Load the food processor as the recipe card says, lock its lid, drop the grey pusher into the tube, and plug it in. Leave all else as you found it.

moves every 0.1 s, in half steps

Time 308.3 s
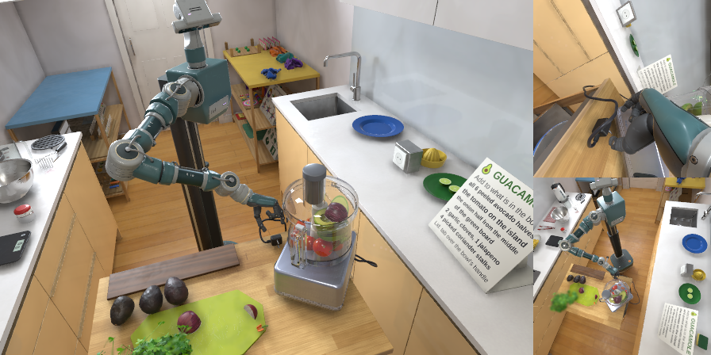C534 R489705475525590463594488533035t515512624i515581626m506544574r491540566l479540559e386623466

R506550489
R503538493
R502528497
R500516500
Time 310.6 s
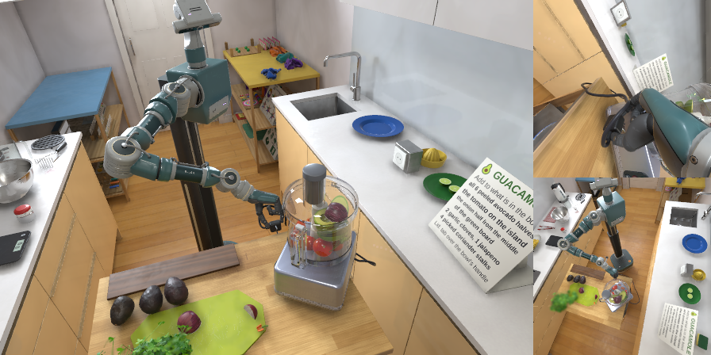C534 R490694472525590463594487532022t515520625i515570625m506544566r490540559l479540554e384619466

R500398503
R499414504
R499436504m500501498r499501499l500501499
R500456503
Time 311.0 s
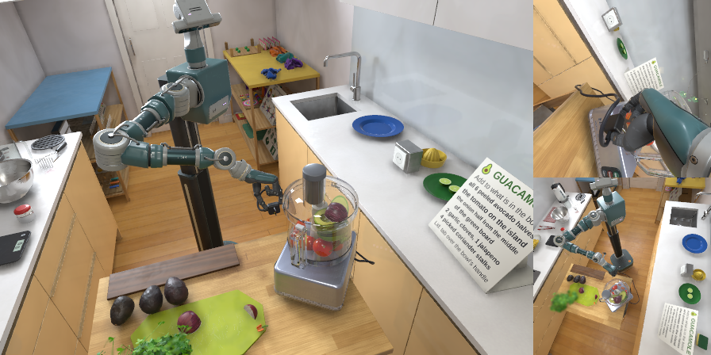C534 R490676472525590463594487532022t515520625i515570626m506544564r490541557l479541552e379614467

R502474501
Rr500502499l500500499
R499496504
hold
hold
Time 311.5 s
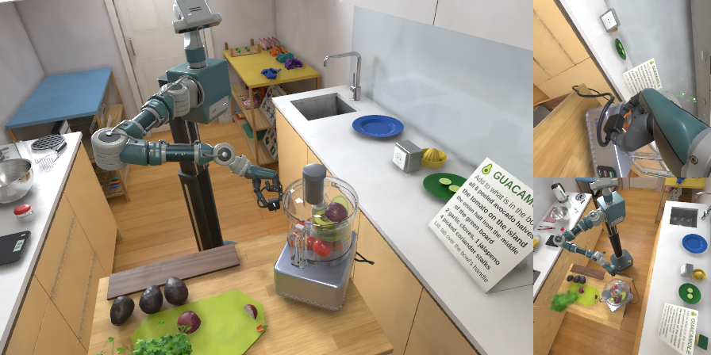C534 R491673472525590463594487532022t515520625i515570626m506545563r490543556l478541551e378614467

hold
B501501502
B503503510
B507506522
B510509535
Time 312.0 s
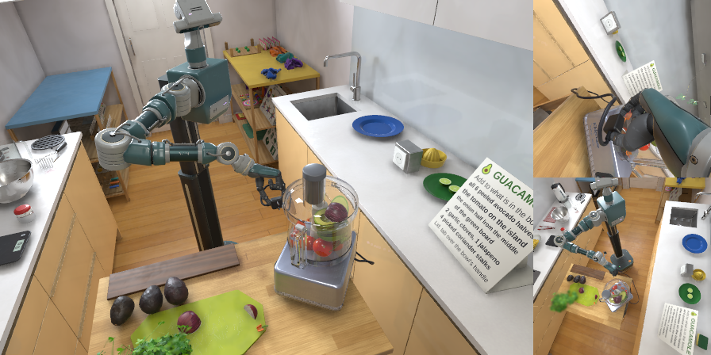C534 R493673473526590464593487534022t515520625i515570626m506545563r490543556l478541551e384614467

B513512545
B516515555
B518518562
B520520569
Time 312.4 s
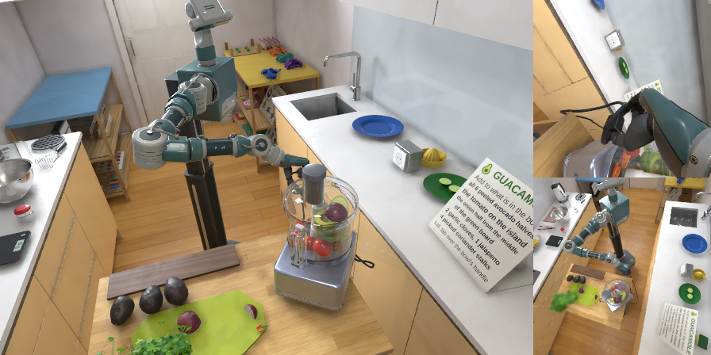C534 R521673491531590469586487549022t515520625i515570626m506545563r490543556l478541551e412614466

B521521574
Rt501518496i502482495 B522522578
B522523579
B522523578
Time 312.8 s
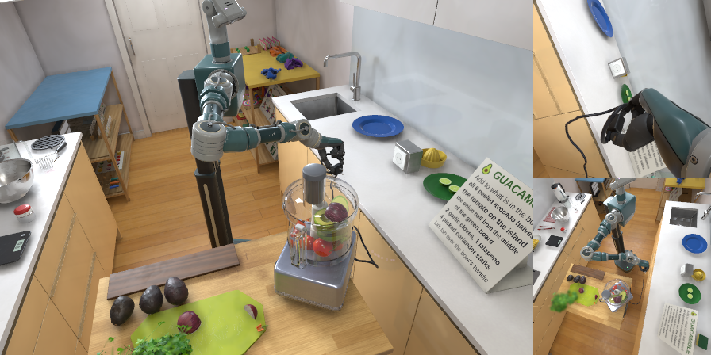C534 R554673522537590476573487568022t515520625i514570625m506545563r490543556l478541551e453614473

B521522576
B520520572
B519518566
B517516559
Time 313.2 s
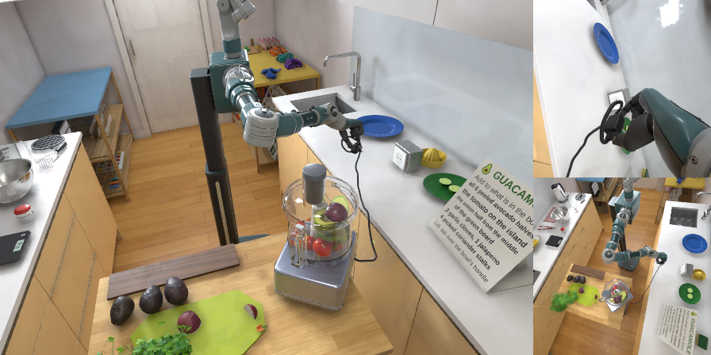C534 R575673554541590484558488580022t515520625i514570625m506545563r490543556l478541551e489613489

R496500501 B514514551
B511511541
B509508529
B506505518
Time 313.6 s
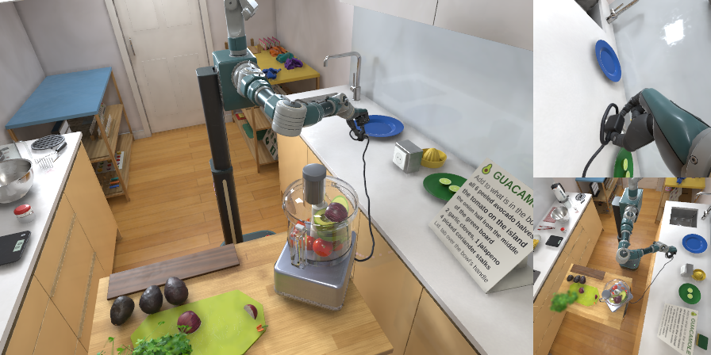C534 R587673581543590490546488588022t515520625i514569625m506545563r490543556l478541551e508613501

hold
hold
hold
hold
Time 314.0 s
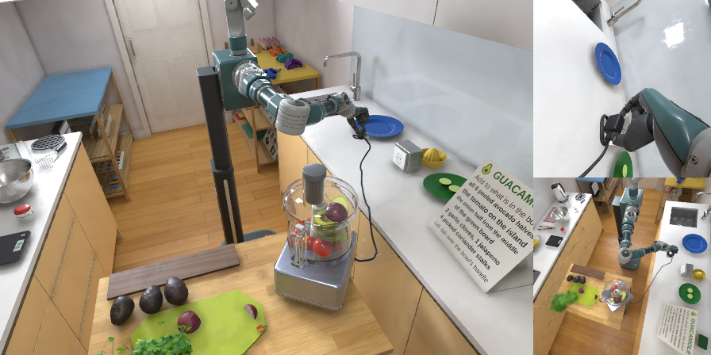C534 R587673583543590491545487589022t515520625i514569625m506545563r490543556l478541551e510613502

hold
hold
hold
hold
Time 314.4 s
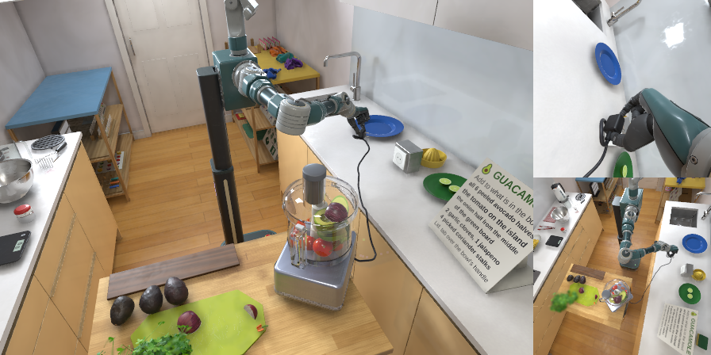C534 R588673584543590491544487589022t515520625i514569625m506545563r490543556l478541551e510614502

hold
hold
hold
hold
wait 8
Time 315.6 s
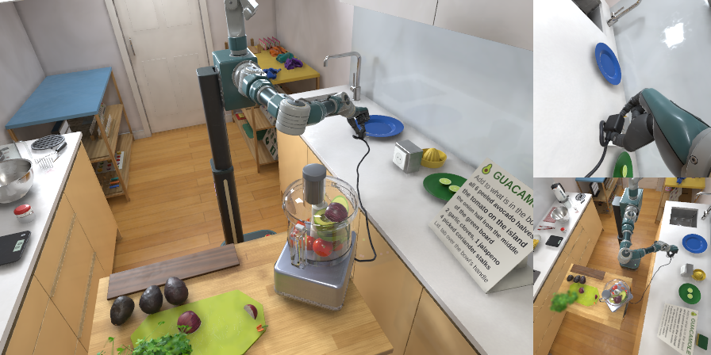C534 R588673584543590491544487589022t515520625i514569625m506545563r490543556l478541551e510614502

hold
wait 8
R500504502493496491500
R506510503481494480500
R508520503473492473500
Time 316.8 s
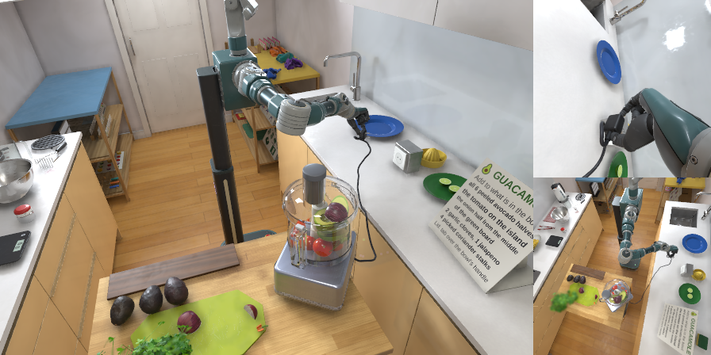C534 R589674583550586487542490590022t515520625i514569625m506545563r490543556l478541551e511614503

R512524503466490468500
R514526500461492464500
R516526502457496463500
R519526504454500467500
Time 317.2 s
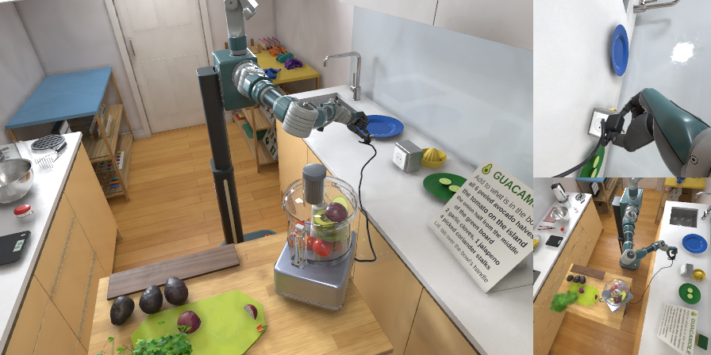C534 R593679582569565468536507593022t515520625i514569625m506545563r490543556l478541551e517619506

R521526504450504472500
R520526502447508478500
R520528502446512485500e561534555
R522526501447514492500e564526565
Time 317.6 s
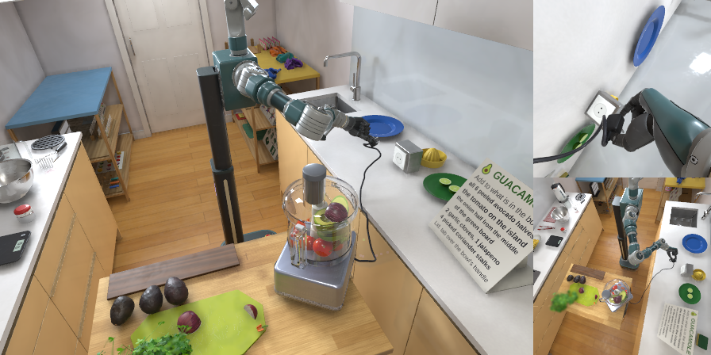C534 R599684581575536445543535583022t516520625i514569625m506545563r490543556l478541551e529627516

R524526501446516503500
R524526499447518515500
R522526499448518522500
R524524499451514528500
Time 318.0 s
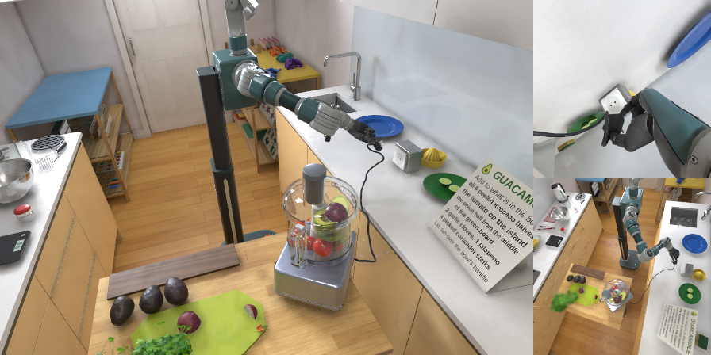C534 R603689580567519428548563561022t516520625i514569625m506545563r490543556l478541551e542631532

R524524499456512534500
R524522497460510539500
R522522497463506545500
R522524497465504547500
